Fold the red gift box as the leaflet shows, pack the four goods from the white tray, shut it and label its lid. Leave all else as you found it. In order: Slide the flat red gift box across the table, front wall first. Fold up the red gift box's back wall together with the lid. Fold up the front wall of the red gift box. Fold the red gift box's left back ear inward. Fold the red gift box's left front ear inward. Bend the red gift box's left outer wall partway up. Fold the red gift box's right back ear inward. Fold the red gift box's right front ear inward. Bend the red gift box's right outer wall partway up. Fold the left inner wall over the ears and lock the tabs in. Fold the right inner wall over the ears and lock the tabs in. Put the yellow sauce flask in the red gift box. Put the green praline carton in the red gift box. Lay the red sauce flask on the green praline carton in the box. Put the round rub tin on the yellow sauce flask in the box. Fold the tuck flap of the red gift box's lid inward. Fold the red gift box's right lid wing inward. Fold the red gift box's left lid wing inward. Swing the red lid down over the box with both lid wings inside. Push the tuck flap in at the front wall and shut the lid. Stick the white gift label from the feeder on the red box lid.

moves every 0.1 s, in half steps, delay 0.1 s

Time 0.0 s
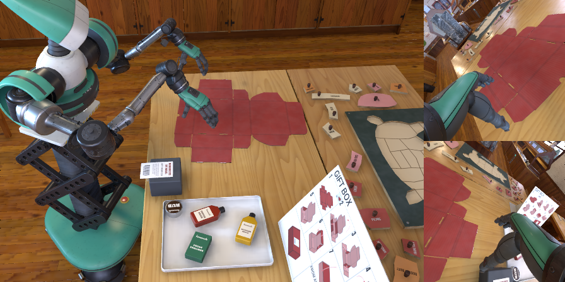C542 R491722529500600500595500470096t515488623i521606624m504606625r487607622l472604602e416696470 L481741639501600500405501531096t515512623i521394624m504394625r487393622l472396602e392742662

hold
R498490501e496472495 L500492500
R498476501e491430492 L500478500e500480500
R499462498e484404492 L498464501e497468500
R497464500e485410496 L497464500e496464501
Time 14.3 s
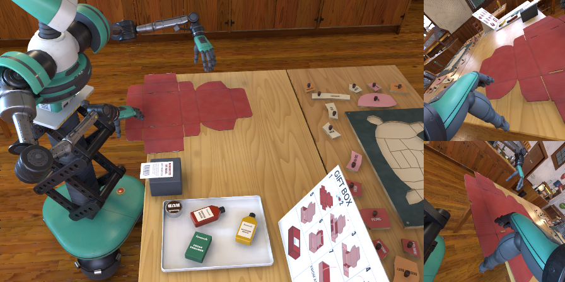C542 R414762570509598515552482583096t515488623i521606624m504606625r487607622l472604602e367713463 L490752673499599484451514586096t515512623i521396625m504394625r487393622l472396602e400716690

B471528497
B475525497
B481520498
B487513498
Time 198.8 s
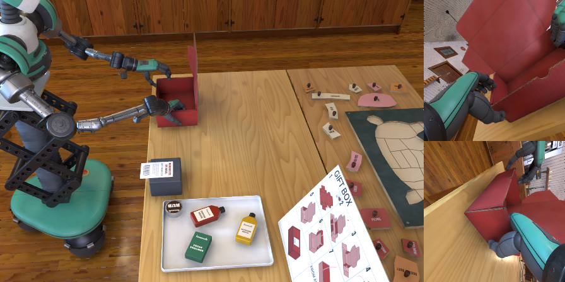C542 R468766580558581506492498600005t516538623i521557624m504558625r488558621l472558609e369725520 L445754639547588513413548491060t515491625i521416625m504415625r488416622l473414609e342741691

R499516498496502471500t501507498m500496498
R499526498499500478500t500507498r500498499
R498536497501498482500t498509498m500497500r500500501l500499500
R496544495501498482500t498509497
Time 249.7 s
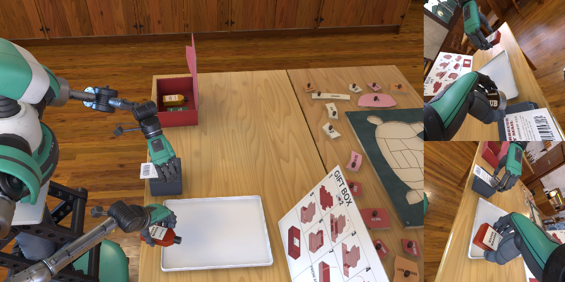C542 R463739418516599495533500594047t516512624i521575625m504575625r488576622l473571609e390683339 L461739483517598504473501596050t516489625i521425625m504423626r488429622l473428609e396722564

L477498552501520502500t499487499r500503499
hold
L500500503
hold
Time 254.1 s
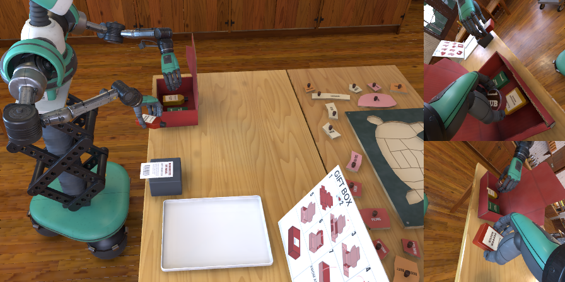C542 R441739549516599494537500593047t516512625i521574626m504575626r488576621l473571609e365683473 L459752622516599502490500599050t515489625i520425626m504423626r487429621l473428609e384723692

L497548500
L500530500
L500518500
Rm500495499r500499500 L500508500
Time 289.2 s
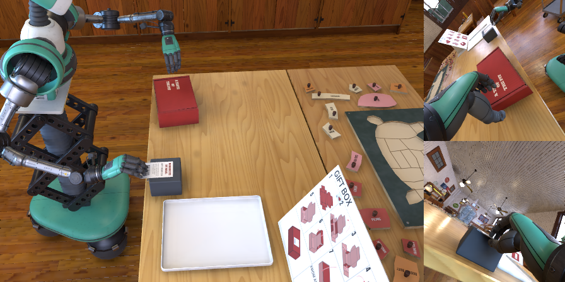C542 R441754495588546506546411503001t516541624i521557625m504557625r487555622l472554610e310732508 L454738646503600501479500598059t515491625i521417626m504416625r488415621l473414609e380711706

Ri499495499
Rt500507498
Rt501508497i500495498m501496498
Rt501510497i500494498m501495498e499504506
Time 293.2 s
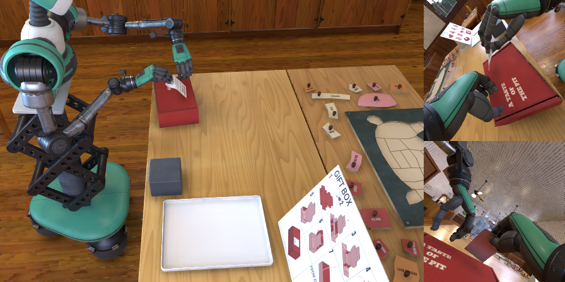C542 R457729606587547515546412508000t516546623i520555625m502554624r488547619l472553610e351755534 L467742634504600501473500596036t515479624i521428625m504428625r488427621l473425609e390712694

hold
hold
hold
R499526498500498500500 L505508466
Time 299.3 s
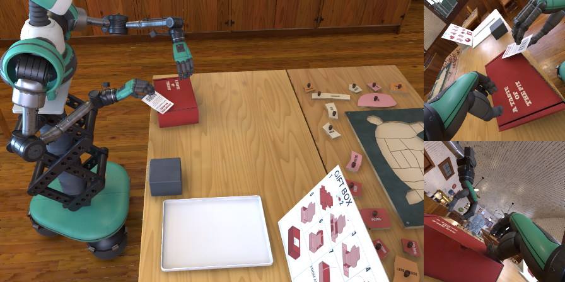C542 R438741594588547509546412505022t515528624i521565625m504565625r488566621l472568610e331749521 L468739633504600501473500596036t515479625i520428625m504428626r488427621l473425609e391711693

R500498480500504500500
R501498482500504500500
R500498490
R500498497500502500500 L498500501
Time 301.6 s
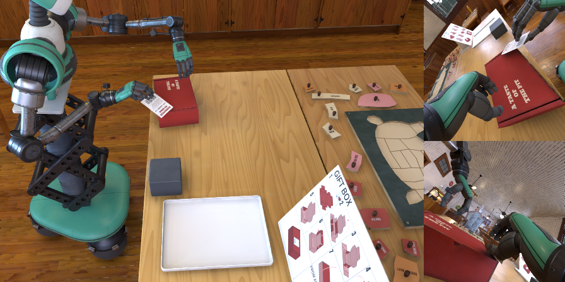C542 R438741591588547506547412503014t515528624i521558625m504557625r488558621l472556610e330749520 L468740633504600501473500596036t515479625i520428625m504428626r488427621l473425609e391711693

R501500502i500495500m500495500r500496500
R501500502i500495500m500496500r500495500
R501500502t500506499i500498499m500500499r500494500l501497500
R500500503t501517496i500494497m500498498r500495500
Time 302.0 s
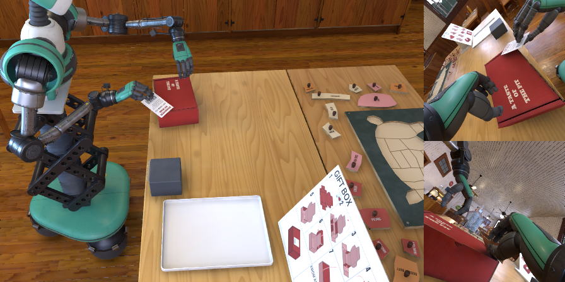C542 R438741592588547506547412503007t515529624i521552625m504551625r488552622l472553610e330749521 L468740633504600501473500596036t515479625i520428625m504428626r488427621l473425609e391711693

Rt503529490i499489494m500495497
Rt503527488i499488494m501494497
R500496500t502515493i499490495m501496497
R504482502t502516493i499487494m501492497r500498500l500498500
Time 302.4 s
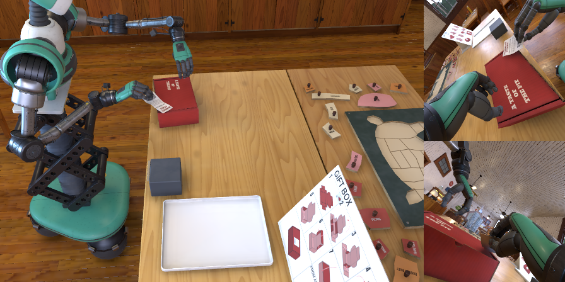C542 R438741592588547506547412503000t516541621i521550624m505551624r487549622l473551610e330749521 L468740633504600501473500596036t515479625i520428625m504428626r488427621l473425609e391711693

R506468505i499486494
R509460508500498500500t502516494
R510462507500492500500e515506504 L500500500
R513468508500484500500t501519492i494490496m500491495e524502485
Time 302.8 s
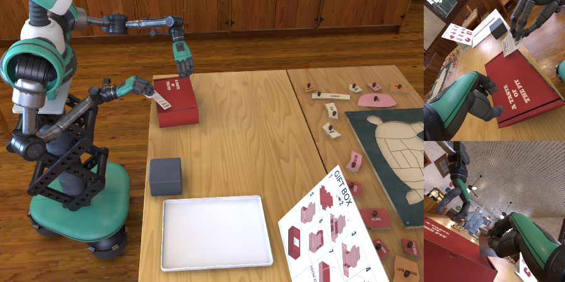C542 R439735593588547507547412504000t516539622i526547623m505551625r487548622l473549610e331750523 L468740633504600501473500596036t515479625i520428625m504428626r488427621l473425609e391711693

R517474510500476500500
R521478512500470500500
R524484515500468500500
R526490515500470500500
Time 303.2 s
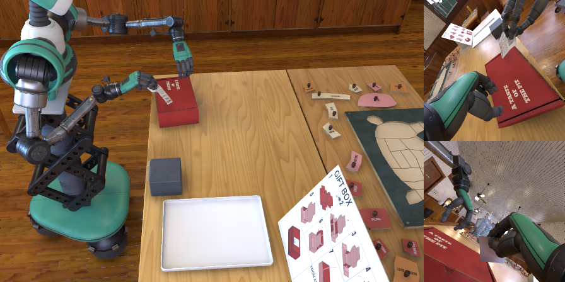C542 R443730596585547523545412512000t516539622i524547624m505550625r487547622l473549610e337750519 L468740633504600501473500596036t515479625i520428625m504428626r488427621l473425609e391711693

R528494517500470500500
R529496516500470500500t503519492i495489494m499491495
R528498514500470500500t503521491i495488493m499490494
R528502514500470500500t504521491
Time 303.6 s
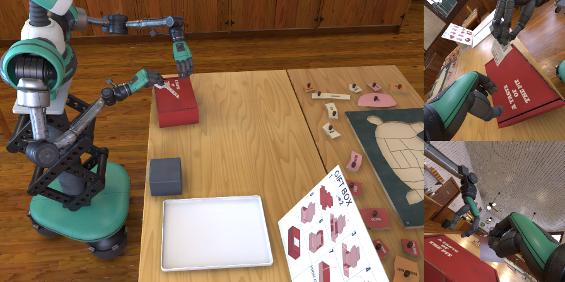C542 R449729600578547541541412522000t515539622i523548624m504550625r487547622l473549610e349747510 L468740633504600501473500596036t515479625i520428625m504428626r488427621l473425609e391711693

R529502516500470500500t504520492i497488494m502492495
R529502516500470500500t504521491i498486493
R526502515500472500500t505524489i498484492m503491495
R516502508500482500500t505526487i499482491
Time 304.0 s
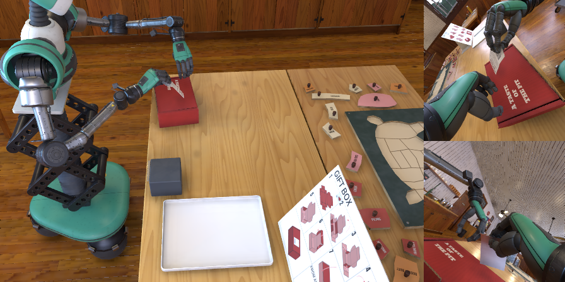C542 R455729605566546559535411531000t515539622i519549624m505549624r487547622l473549610e364741503 L468740633504600501473500596036t515479625i520428625m504428626r488427621l473425609e391711693

Rt504521491i500485493m500492496
hold
R498498501i499484492
R501500502501500502500m501492495 L500500497
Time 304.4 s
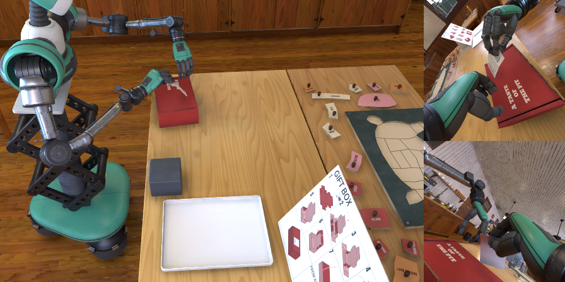C542 R456729605565546561534411532000t516540622i521550625m503548624r487547622l473549610e365741502 L468740633504600501474500596036t515479625i520428625m504428626r488427621l473425609e391711693

R501504502511500504500 L502502486
R501510502521498504500t504523490i500483492m502490495 L504502472
R503514500526498505500 L506502465
R504514502526498505500 L506502468
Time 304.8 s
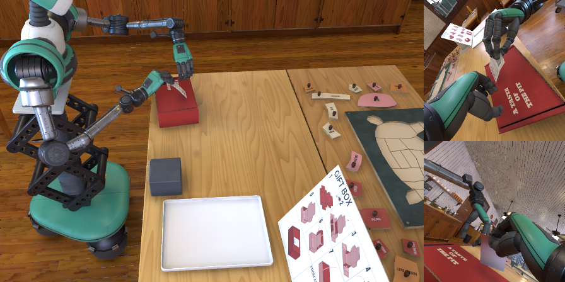C542 R456730606563542566536410524000t516540623i520550625m504548624r487547622l473549610e361745507 L469740629503600501474500596036t515479625i520428625m504428626r488427621l473425609e392711692

R502516503522498503500t503523490i499482492 L503500478
R501520502517498502500
R497522500510500503500
R494524499
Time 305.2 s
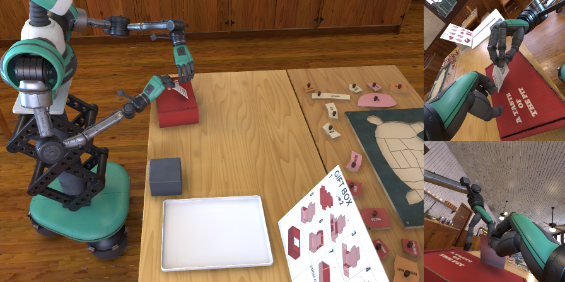C542 R457734606561533572538408510000t516539623i521549625m505548625r487547622l473549610e351752521 L469740625503600501473500596036t515479625i520428625m504428626r488427621l473425609e394712689

R492524499
R492522499
R490520497e477502520
R490518497e479502518
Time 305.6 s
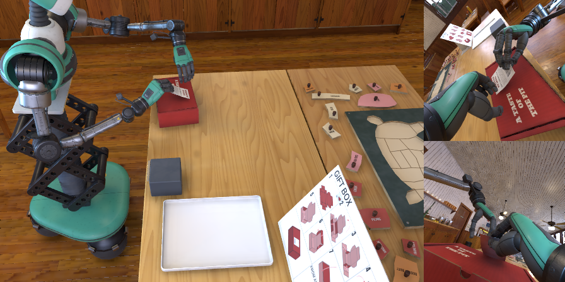C542 R455739606561533572538408510000t516539623i521549625m505548625r487547622l473549610e347753525 L469740625504600501474500596036t515479625i520428625m504428626r488427621l473425609e394712689

R492510499e487502510
R497504500e497502502
Re502500499 L500500500
hold
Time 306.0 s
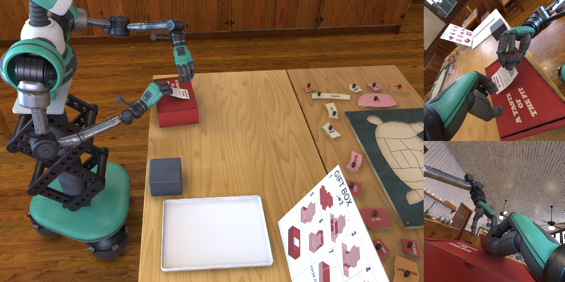C542 R454741606561533572538408510000t516539623i521549625m505548625r487547622l473549610e344753528 L469740625504600501474500596036t515479625i520428625m504428626r488427621l473425609e394712689

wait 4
L500498500
hold
hold
hold
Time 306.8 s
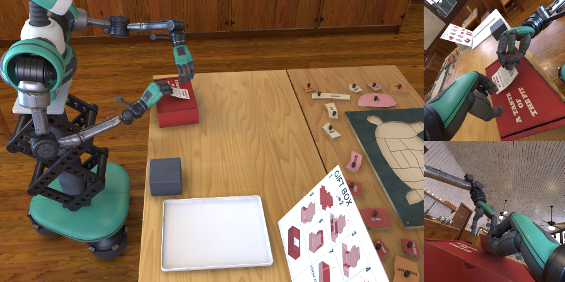C542 R454741606561533572538408510000t516539623i521549625m505548625r487547622l473549610e344753527 L469740626504600501473500596036t515479625i520428625m504428626r488427621l473425609e394711689

R496506501 L503500470
R493512500 L507500442e522492469
R493516498 L511500427
R492514496 L510504433
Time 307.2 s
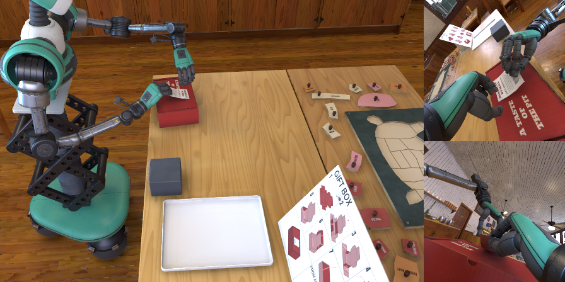C542 R453742606561533572538408510000t516539623i521549625m505548625r487547622l473549610e343753528 L470740618503600501474500596036t515479625i520428625m504428626r488427621l473425609e396711686

R494510499 L505522449
L501536472
Rt502523490i498482491 L499538488
L499530496
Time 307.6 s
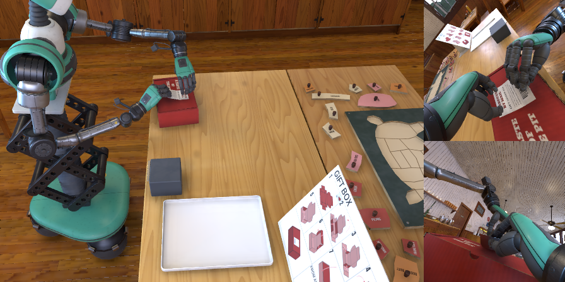C542 R452744605561533572538408510000t516539623i521549625m505548625r487547622l473549610e341753529 L471747609503600501473500596036t515479625i520428625m504428626r488427621l473425609e399713678

L499524498
L500520500
L500516503m500499500
Rt502522491i497485492 Li501498500m500498500
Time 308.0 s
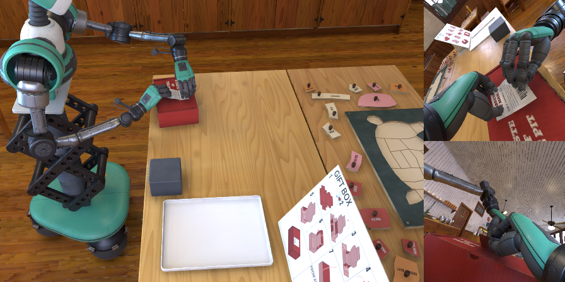C542 R452744605561533572538408510000t516538623i522548625m505548625r487547622l473549610e341753529 L471749608504600500473501596035t515479625i521429625m504429625r488427621l473425609e398714678

Rt503525488i497483491m500489493 Lt500499499
Rt503529486i497481490 Lm500498500
Rt502523490i497485493m500491495 Lt500499500i500498501
R502498499t501508497i500495498m501496498
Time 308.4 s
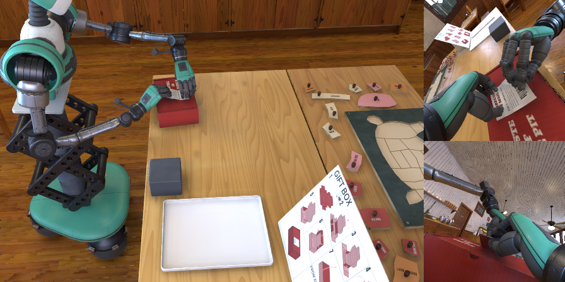C542 R452744605561533572538408510000t515538623i521548625m503547625r487547622l473549610e341753529 L471749608504600500473501596036t515479624i521429625m504428625r488427621l473425609e398714678

R503496500t501499500i501500500m503501500r500501500 Lt500497500i500499501m500500501
R503496500t501499500i501501500m503502500r500502500l500502500 L498514501t501492499i500502500m500503500
R503496500t500498500i500502500m501502500r500503500l500503500 Lt501489498i500504499
R503496500t500498500i500503500m500503500r500503500l500504500 Lt500494499i500502500
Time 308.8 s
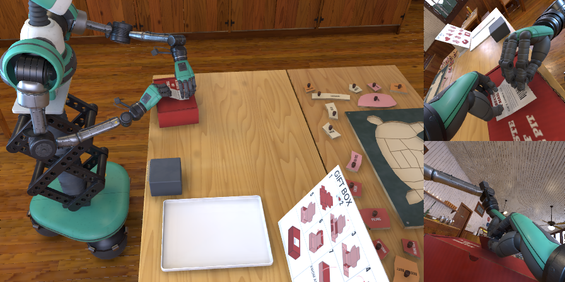C542 R452744605561533572538408510000t516536623i522549625m505549625r488549622l473550610e341753529 L471749608504600500473501596031t515475624i521430625m504428625r488427621l473425609e398714678

R503496500t500494500i500508500m500507500r500507500l500507500 Lt499500500m500501500
R503496500t500488500i500513500m500512500r500513500l499516500 Lt499508502i500497501m500498501
R503496500t499487500i499512500m500513500r500511500 Lt500508501i500496501
R500498500t499489501m499509501r500509500 Li500496501
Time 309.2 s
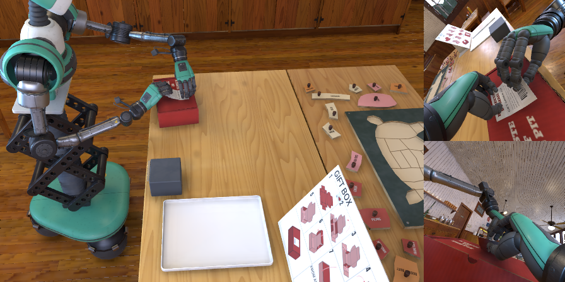C542 R453743605561533572538408510017t516527623i522560625m505559625r487559621l472562610e342753529 L471749608504600500473501596028t515473624i521430625m504429625r488427621l473425609e398714678

R494500499r500505500 Lt500507501i500496501
R490502497m499501500 Li501495501m500498501
R489500498t501500500i500501500 Lt500504501
R488500497t502502500 Lt500505501
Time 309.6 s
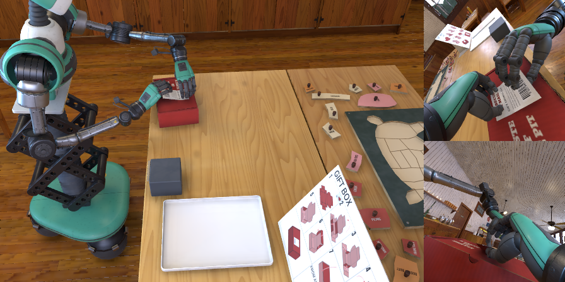C542 R452743605561533572538408510031t513518625i521565625m504565625r487566621l472567610e341753528 L471749608504600500473501596034t515477624i521429625m504428625r488427621l473425609e398714678

R485498496t503504500 Li500495500
R479496496t504504500 Lm499498500
R475494496t505504499 Lt498505500i500496501
R471496494t505504499 Lt496504500i500499501
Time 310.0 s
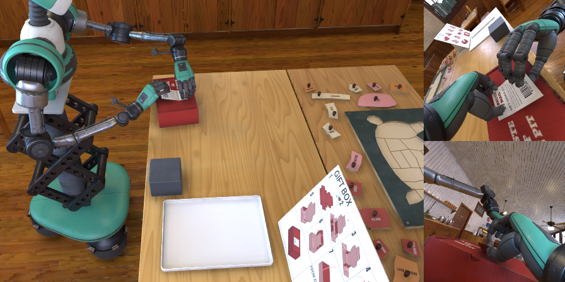C542 R449743605561533572538408510029t512521625i521565625m504565625r487566621l472567610e338753528 L471749608504600501473500596038t518479625i521425625m504427625r488427621l473425609e398714678

R474496495t502504500
R486498498t499503500 L501514504t497501500m500501500
Rt499504500 Lt498500500i500501500
Lt498499500
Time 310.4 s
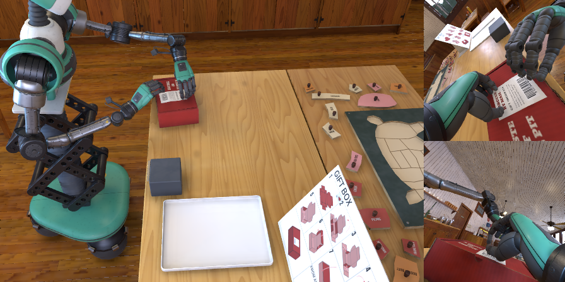C542 R444742604561533572538408510024t516526624i521565625m504565625r487566621l472567610e334752527 L471749608504600500473501596041t515482625i521425626m503427625r488427621l473425609e398714678

hold
Lt498498500i499502500
hold
R503502500 Lt498497500i499503500
hold
R504502502 Lt498496500i500504500
hold
